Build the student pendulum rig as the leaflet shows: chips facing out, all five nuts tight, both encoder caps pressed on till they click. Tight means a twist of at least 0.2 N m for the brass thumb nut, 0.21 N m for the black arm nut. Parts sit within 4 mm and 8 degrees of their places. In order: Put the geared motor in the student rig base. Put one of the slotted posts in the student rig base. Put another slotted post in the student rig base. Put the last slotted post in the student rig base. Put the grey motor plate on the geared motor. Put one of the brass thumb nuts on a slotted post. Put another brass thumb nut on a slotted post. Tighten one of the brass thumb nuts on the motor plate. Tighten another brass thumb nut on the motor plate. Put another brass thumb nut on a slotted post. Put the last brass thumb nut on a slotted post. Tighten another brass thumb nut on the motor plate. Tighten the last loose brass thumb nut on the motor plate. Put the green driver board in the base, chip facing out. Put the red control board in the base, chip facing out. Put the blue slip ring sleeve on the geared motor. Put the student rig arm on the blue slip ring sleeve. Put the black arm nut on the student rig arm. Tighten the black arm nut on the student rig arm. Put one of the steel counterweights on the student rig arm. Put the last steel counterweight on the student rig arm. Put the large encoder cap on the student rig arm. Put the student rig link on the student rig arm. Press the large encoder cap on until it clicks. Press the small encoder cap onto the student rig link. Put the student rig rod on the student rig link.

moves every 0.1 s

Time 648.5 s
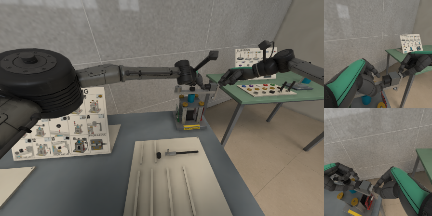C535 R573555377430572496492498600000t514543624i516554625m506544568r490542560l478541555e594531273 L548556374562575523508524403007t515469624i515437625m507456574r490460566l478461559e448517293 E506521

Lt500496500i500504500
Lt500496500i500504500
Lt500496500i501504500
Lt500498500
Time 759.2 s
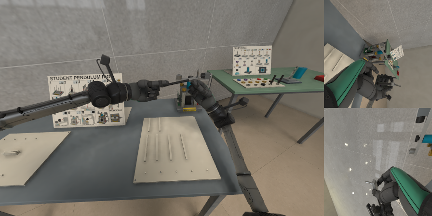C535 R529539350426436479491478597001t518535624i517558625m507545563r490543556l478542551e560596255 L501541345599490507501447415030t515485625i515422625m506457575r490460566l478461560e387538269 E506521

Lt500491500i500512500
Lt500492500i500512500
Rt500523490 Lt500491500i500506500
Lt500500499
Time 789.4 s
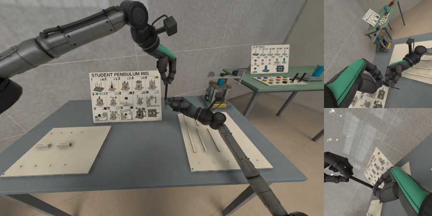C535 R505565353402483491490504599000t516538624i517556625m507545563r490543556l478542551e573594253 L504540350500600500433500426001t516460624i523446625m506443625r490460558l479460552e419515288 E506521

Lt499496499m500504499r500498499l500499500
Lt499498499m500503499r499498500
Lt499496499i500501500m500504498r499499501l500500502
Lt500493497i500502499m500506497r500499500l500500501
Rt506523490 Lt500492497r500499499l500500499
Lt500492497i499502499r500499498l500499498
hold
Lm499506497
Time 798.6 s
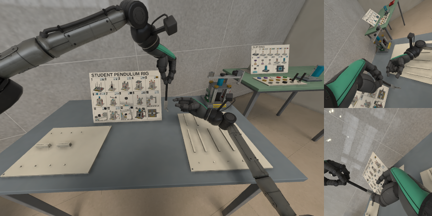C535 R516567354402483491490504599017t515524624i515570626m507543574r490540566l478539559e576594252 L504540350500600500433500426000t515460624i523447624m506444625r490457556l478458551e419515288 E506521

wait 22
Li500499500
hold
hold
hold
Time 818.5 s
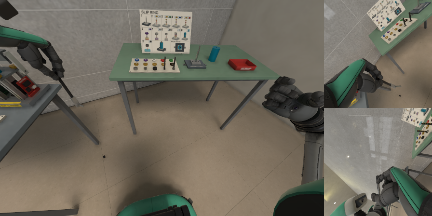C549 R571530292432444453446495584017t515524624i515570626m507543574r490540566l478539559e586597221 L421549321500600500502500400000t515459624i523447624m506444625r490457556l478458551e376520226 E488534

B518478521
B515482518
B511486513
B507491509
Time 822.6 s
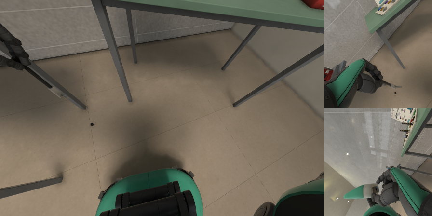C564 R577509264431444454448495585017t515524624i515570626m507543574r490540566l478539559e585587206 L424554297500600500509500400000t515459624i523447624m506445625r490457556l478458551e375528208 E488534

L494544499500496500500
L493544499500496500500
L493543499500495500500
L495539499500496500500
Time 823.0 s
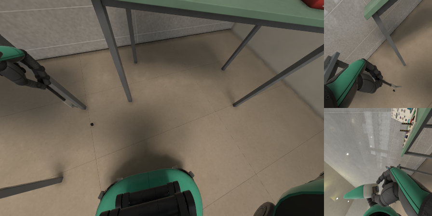C564 R577509264431444454448495585017t515524624i515570626m507543574r490540566l478539559e585587206 L421572296500600499516499401000t515459624i523447624m506445625r490457556l478458551e375528203 E488534

L496531499500497501500
L497518499
hold
Li500501500
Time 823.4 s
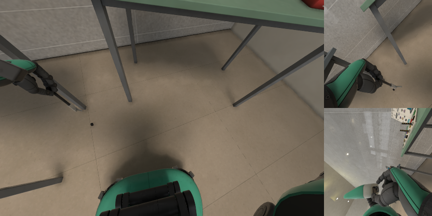C564 R577509264431444454448495585017t515524624i515570626m507543574r490540566l478539559e585587206 L420579296500600499517500401000t515459624i523447624m506445625r490457556l478458551e375529202 E488534

hold
hold
hold
Le501506500
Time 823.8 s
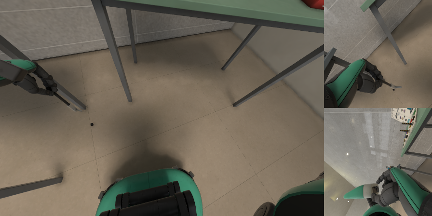C564 R577509264431444454448495585017t515524624i515570626m507543574r490540566l478539559e585587206 L420579296499600500517500401000t515459624i523447625m506445625r490457556l478458551e375529202 E488534

Le501511499
Le502514499
L501500500e502516499
Le504520500
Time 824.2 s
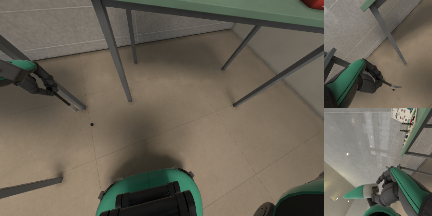C564 R577509264431444454448495585017t515524624i515570626m507543574r490540566l478539559e585587206 L421579296500600499517500402000t515459624i523447625m506445625r490457556l478458551e375534202 E488534

Le506526500
Le509532499
Le512538500
Le516541501
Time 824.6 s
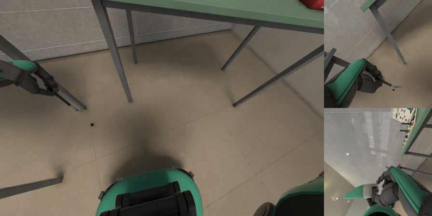C564 R577509264431444454448495585017t515524624i515570626m507543574r490540566l478539559e585587206 L421579296500600500517500402000t515459624i523447625m506445625r490457556l478458551e379547202 E488534

L499500500e520543503
Le523542504
Le518530504
hold
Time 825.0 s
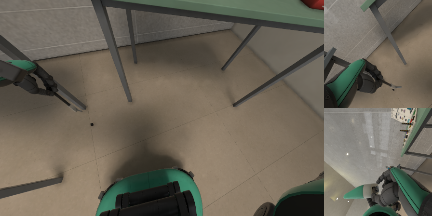C564 R577509264431444454448495585017t515524624i515570626m507543574r490540566l478539559e585587206 L420579296500600500517500402000t515459624i523447625m506445625r490457556l478458551e387563203 E488534

hold
L499511496500498500500
L497523493500496500500
L496533491500495500500
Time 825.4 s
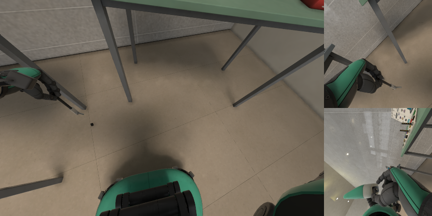C564 R577509264431444454448495585017t515524624i515570626m507543574r490540566l478539559e585587206 L419585294500600499521499402000t514459624i523447625m506445625r490457556l478458551e388565199 E488534

L496537489500495500500
L496540488500495500500
L495539489500494500500
L495539489500494500500t499493497
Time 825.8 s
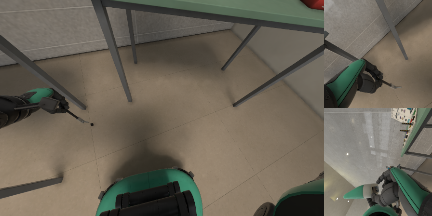C564 R577509264431444454448495585017t515524624i515570626m507543574r490540566l478539559e585587206 L418602289500600499529499404000t514459624i523447625m506445625r490457556l478458551e392567189 E488534

L495540489500494500500
L496540488500494501500
L496539488500494501500
L495539488500495500500
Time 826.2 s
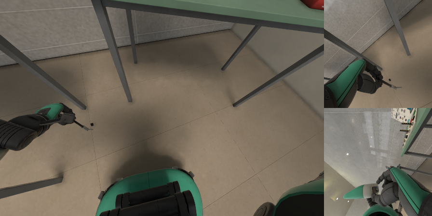C564 R577509264431444454448495585017t515524624i515570626m507543574r490540566l478539559e585587206 L416619284500600499537499407000t515460623i523447625m506445625r490457556l478458551e397571182 E488534

L495540489500495500500
L495540489501494500500
L495539489501494500500e514507489
L495539488500494500500e513507491
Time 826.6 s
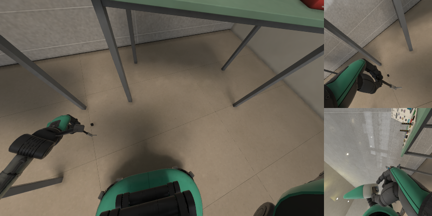C564 R577509264431444454448495585017t515524624i515570626m507543574r490540566l478539559e585587206 L414636280500600499544499410000t515460623i523447625m506445625r490457556l478458551e403574176 E488534

L495539488500494501500e515509493
L496540488500494500500
L496539489500494500500
L495539489500494500500
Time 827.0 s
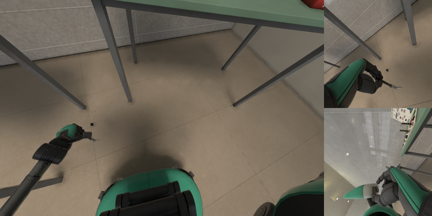C564 R577509264431444454448495585017t515524624i515570626m507543574r490540566l478539559e585587206 L412653275500600499552499415000t515460623i523447625m506445625r490457556l478458551e410578174 E488534

L495539488500495500500
L495539488500494500500
L495539489501494501500
L495539489501494501500
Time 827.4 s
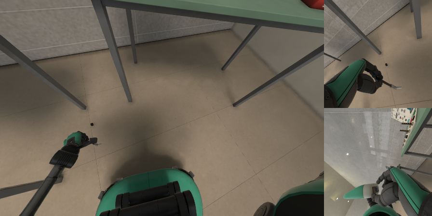C564 R577509264431444454448495585017t515524624i515570626m507543574r490540566l478539559e585587206 L410670270500600500559500419000t515460623i523447625m506445625r490457556l478458551e418582174 E488534

L495538489500494500500e516510507
L495534490500495500500
L496527492500496500500
L498516495
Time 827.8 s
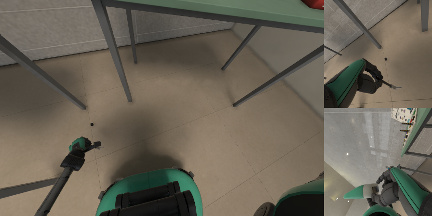C564 R577509264431444454448495585017t515524624i515570626m507543574r490540566l478539559e585587206 L408684266501600499564499423000t515459623i523447625m506445625r490457556l478458551e425586177 E488534

hold
hold
hold
L501500499501504501500
L502501500502508502500
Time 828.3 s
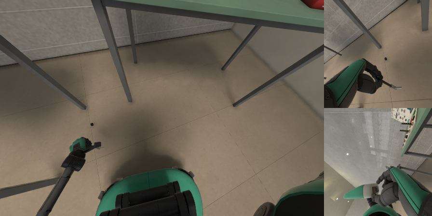C564 R577509264431444454448495585017t515524624i515570626m507543574r490540566l478539559e585587206 L408684266500600500563500422000t515459623i523447625m506445625r490457556l478458551e425587177 E488534

L502501500502510503500
L502501501502511503500
L503501501502511503500
L503501501502511502500
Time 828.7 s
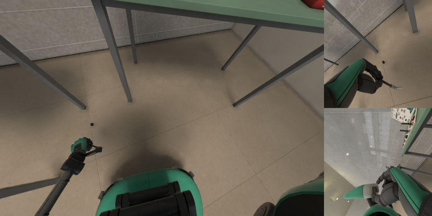C564 R577509264431444454448495585017t515524624i515570626m507543574r490540566l478539559e585587206 L409685266496600503550505413000t515459623i523447625m506445625r490457556l478458551e423586177 E488534

L502501500502512502500
L502501500502512503500t500493498i500502499
L503501500502511503500
L503501501502511502500
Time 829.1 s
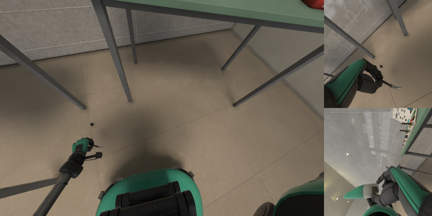C564 R577509264431444454448495585017t515524624i515570626m507543574r490540566l478539559e585587206 L410685267493600507534509406000t515460623i524447624m506446624r490457556l478458551e421585176 E488534

L502502501502512502500t501491497i499503499m500504498
L502502500502511503500
L502501500502511503500
L502501500502511502500t500493497i499502499
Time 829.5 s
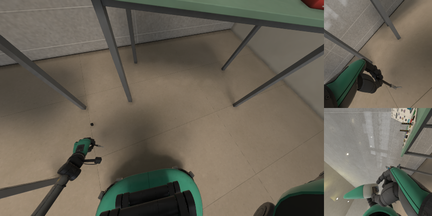C564 R577509264431444454448495585017t515524624i515570626m507543574r490540566l478539559e585587206 L411686267490599511517512402000t516459623i524447625m506445625r490457556l478458551e419584176 E488534

L502501501502512502500t500495499i499501500m500503499
L503501501502512503500
L502501501502511503500
L502502500502511502500
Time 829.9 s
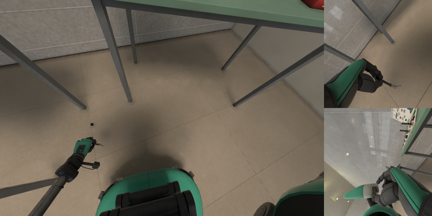C564 R577509264431444454448495585017t515524624i515570626m507543574r490540566l478539559e585587206 L412687267489598515500516401000t516459624i523446625m506444625r490457556l478458551e418584177 E488534

L502501500503511502500
L503501500502511503500
L503502500502512503500
L502501501502512502500
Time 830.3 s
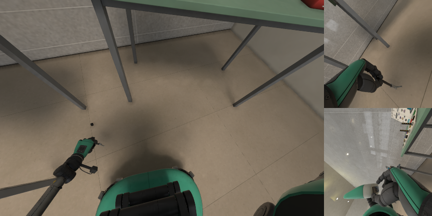C564 R577509264431444454448495585017t515524624i515570626m507543574r490540566l478539559e585587206 L413688268488597521483518403000t516459624i523446625m506444625r490457556l478458551e417584178 E488534

L502501500502511502500
L502501501502511503500
L502502500502511503500
L502501501502511502500
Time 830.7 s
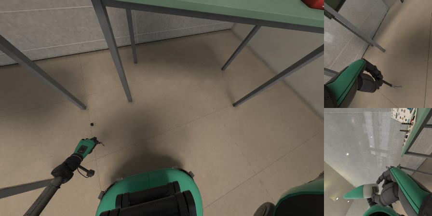C564 R577509264431444454448495585017t515524624i515570626m507543574r490540566l478539559e585587206 L414688268488596526466520408000t516459624i523446625m506444625r490457556l478458551e416584180 E488534

L501501500502512502500t500494498i500503499m500505498
L501501501502512503500e501502506
L502502500502511503500
L503502501502511502500
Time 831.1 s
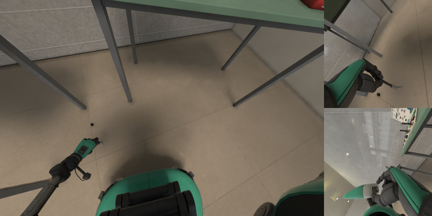C564 R577509264431444454448495585017t515524624i515570626m507543574r490540566l478539559e585587206 L415689269489595530450521416000t516459624i524446625m506445625r490457556l478458551e416585183 E488534

L502501501502511502500
L501501501502509502500
L501500500501505502500
L500500500500502501500
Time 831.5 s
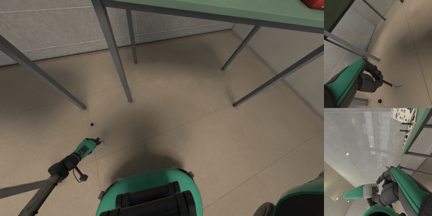C564 R577509264431444454448495585017t515524624i515570626m507543574r490540566l478539559e585587206 L415690269491594534440522423000t516459624i524446625m506445625r490457556l478458551e416585185 E488534

hold
hold
hold
B503502500
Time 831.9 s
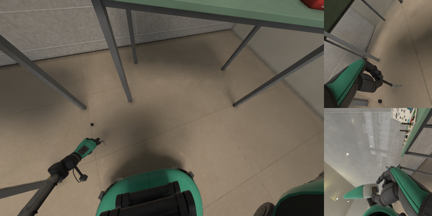C564 R577509264431444454448495585017t515524624i515570626m507543574r490540566l478539559e585587206 L415690269491594534439521424000t516459624i524446625m506445625r490457556l478458551e415585185 E488534

B509506500
B516510500
L500501500 B523514500
B528517500
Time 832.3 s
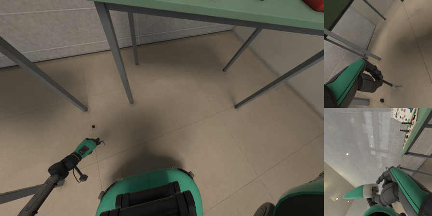C564 R577509264431444454448495585017t515524624i515570626m507543574r490540566l478539559e585587206 L415690269491594534439521424000t516459624i524446625m506445625r490457556l478458551e415585185 E488534

B533520500
B536523500
B540525500
B542526500
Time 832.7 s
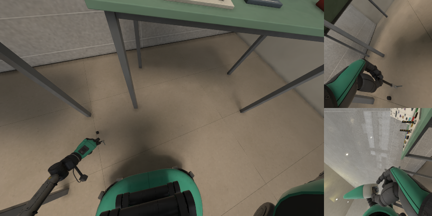C564 R577509264431444454448495585017t515524624i515570626m507543574r490540566l478539559e585587206 L415690269491594534439521424000t516459624i524446625m506445625r490457556l478458551e415585185 E488534

B543527500
B542527500
B541526500
B539524500
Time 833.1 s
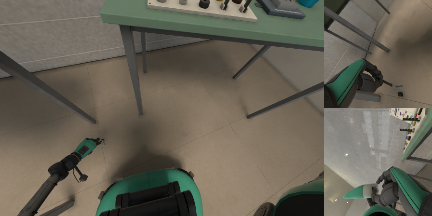C564 R577509264431444454448495585017t515524624i515570626m507543574r490540566l478539559e585587206 L416690269491594534439521424000t516459624i524446625m506445625r490457556l478458551e416585185 E488534

B535522500
B530519500
B525516500
B520512500
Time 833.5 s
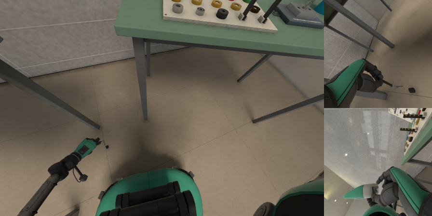C564 R577509264431444454448495585017t515524624i515570626m507543574r490540566l478539559e585587206 L416690269491594534439521424000t516459624i524446625m506445625r490457556l478458551e416585185 E488534

B513508500
B506504500
hold
hold
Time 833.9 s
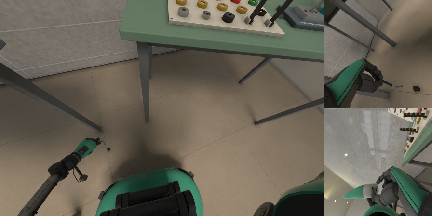C564 R577509264431444454448495585017t515524624i515570626m507543574r490540566l478539559e585587206 L415690269491594534439521424000t516459624i524446625m506445625r490457556l478458551e415585185 E488534

hold
hold
hold
hold
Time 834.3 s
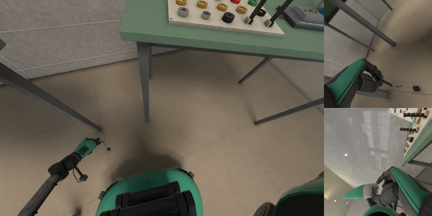C564 R577509264431444454448495585017t515524624i515570626m507543574r490540566l478539559e585587206 L415690269491594534439521424000t516459624i524446625m506445625r490457556l478458551e415585185 E488534

L501507498500502501500
L501515497501503502500
L502518497501504502500
L502517497501504501500
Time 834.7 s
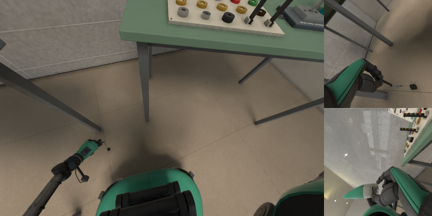C564 R577509264431444454448495585017t515524624i515570626m507543574r490540566l478539559e585587206 L416696268490593535435521427000t516459624i524446625m506445625r490457556l478458551e419588189 E488534

L502517496501504501500
L503517496501503502500
L502510498
L501503499
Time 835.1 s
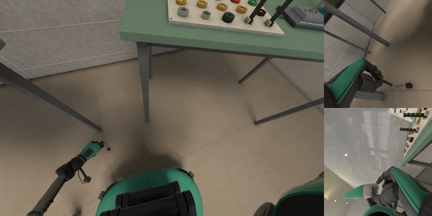C564 R577509264431444454448495585017t515524624i515570626m507543574r490540566l478539559e585587206 L417701267490592537432521429000t516459624i524446625m506445625r490457556l478458551e423590196 E488534

hold
hold
L500502500500501500500
L499503500
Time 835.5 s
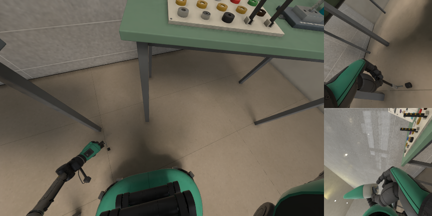C564 R577509264431444454448495585017t515524624i515570626m507543574r490540566l478539559e585587206 L417702267490593537432520430000t516459624i524446625m506445625r490457556l478458551e423590197 E488534

L499504500
L499504500
L499503501
L499503500
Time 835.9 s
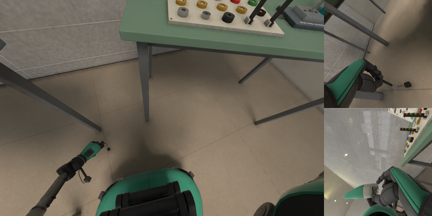C564 R577509264431444454448495585017t515524624i515570626m507543574r490540566l478539559e585587206 L416704267490593537432520430000t516459624i524446625m506445625r490457556l478458551e423591200 E488534

L500502500
hold
hold
hold
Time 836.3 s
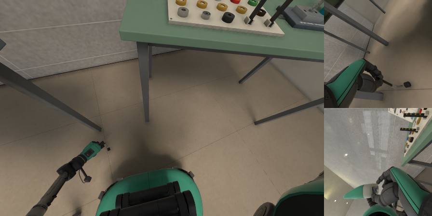C564 R577509264431444454448495585017t515524624i515570626m507543574r490540566l478539559e585587206 L416704267490593537432520430000t516459624i524446625m506445625r490457556l478458551e424591201 E488534

hold
L500501500
hold
L500500500
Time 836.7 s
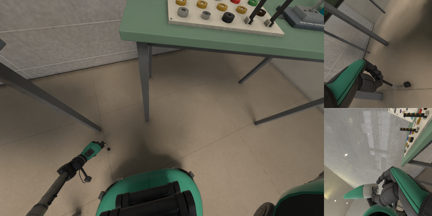C564 R577509264431444454448495585017t515524624i515570626m507543574r490540566l478539559e585587206 L416704267490593537432520430000t516459624i524446625m506445625r490457556l478458551e424591202 E488534

hold
hold
L500501500
hold
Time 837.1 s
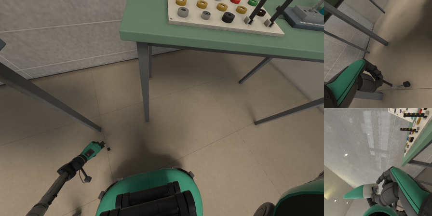C564 R577509264431444454448495585017t515524624i515570626m507543574r490540566l478539559e585587206 L416705267490593537432520430000t516459624i524446625m506445625r490457556l478458551e424591202 E488534

hold
hold
L499500500
L499501500
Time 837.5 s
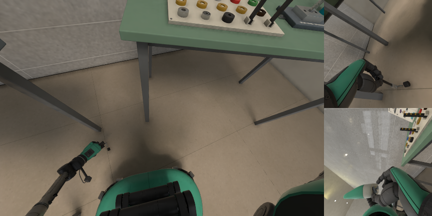C564 R577509264431444454448495585017t515524624i515570626m507543574r490540566l478539559e585587206 L416705267490593537432520430000t516459624i524446625m506445625r490457556l478458551e424591203 E488534

L500501500
hold
hold
L500500500
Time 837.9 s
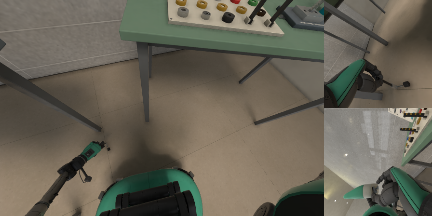C564 R577509264431444454448495585017t515524624i515570626m507543574r490540566l478539559e585587206 L416705267490593537432520430000t516459624i524446625m506445625r490457556l478458551e424591204 E488534

L500501500
hold
hold
hold
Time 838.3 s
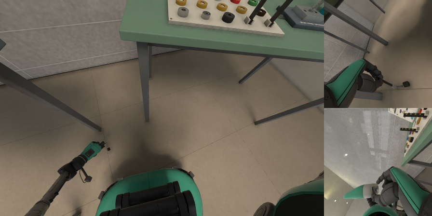C564 R577509264431444454448495585017t515524624i515570626m507543574r490540566l478539559e585587206 L416706267490593537432520430000t516459624i524446625m506445625r490457556l478458551e424591205 E488534

hold
L500500500
L500501500
hold
hold
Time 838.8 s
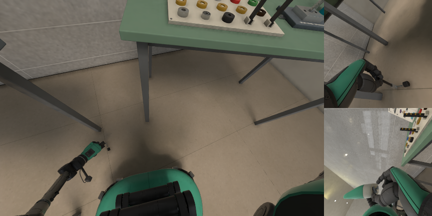C564 R577509264431444454448495585017t515524624i515570626m507543574r490540566l478539559e585587206 L416706267490593537432520430000t516459624i524446625m506445625r490457556l478458551e424591206 E488534

hold
L500500500
L500501500
hold
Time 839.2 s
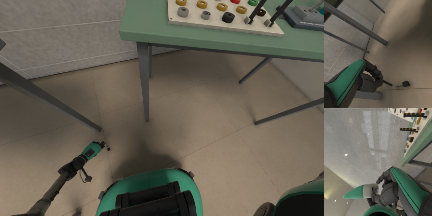C564 R577509264431444454448495585017t515524624i515570626m507543574r490540566l478539559e585587206 L416706267490593537432520430000t516459624i524446625m506445625r490457556l478458551e425591207 E488534

hold
hold
hold
L500501500
